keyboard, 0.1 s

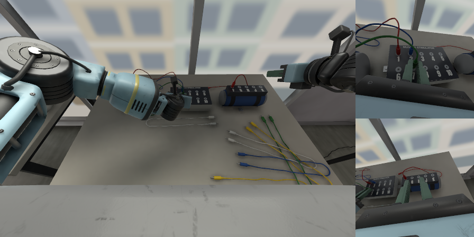R 349 250 379, -8 58 81, 100 0 9, 25. L 25 415 446, 23 50 84, 97 -1 -26, 12. Base. Head 0 54. Camera 1304, 0 81 59, 100 0 0

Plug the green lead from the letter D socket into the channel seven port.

L> f3 x12
